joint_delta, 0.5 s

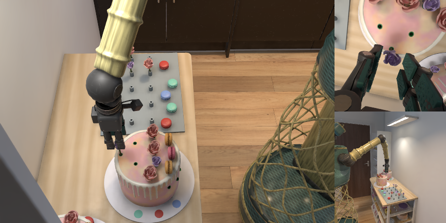R joints 128 22 15 96 -40 -41 59, 787 -292 248, -1 1 -100, 57 82 0, 36. Torso joints 802. Camera 1009 277 1169, -34 -49 -80, -82 58 0

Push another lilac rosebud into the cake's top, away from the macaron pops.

R501498500502497504505473
